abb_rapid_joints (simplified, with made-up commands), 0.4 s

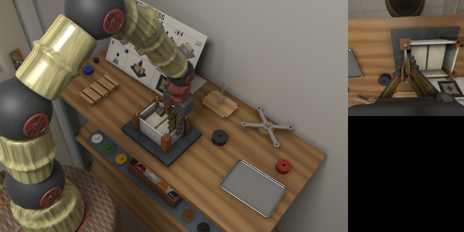R joints 0 9 39 100 0 32 -2, 515 -1 88, 0 0 -100, -2 100 0, 5. Torso joints 289. Base. Camera -51 -472 1081, 47 41 -78, 68 -73 3
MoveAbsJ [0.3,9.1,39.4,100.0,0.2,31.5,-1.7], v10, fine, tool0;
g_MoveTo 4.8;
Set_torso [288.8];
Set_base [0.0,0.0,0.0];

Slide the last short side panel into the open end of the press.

MoveAbsJ [0.2,9.2,39.5,100.0,0.2,31.4,-1.6], v10, fine, tool0;
g_MoveTo 14.8;
